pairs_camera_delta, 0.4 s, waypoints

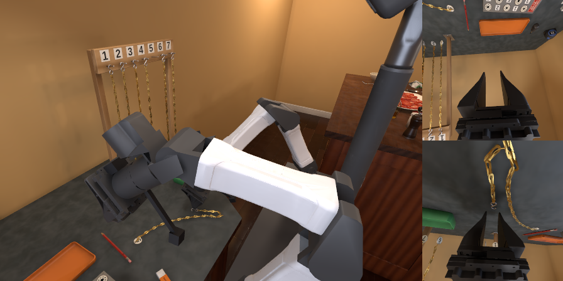R -59 252 933, -54 65 53, -24 48 -84, 25. L -201 152 495, -75 40 53, -37 41 -83, 32. Camera 1497, 4 -87 -50

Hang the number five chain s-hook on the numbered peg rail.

R: position x=+1 y=+11 z=+5 rotation rx=-0.1 ry=-4.0 rz=-2.1 | L: position x=+0 y=+0 z=+0 rotation rx=+0.0 ry=+0.0 rz=+0.1
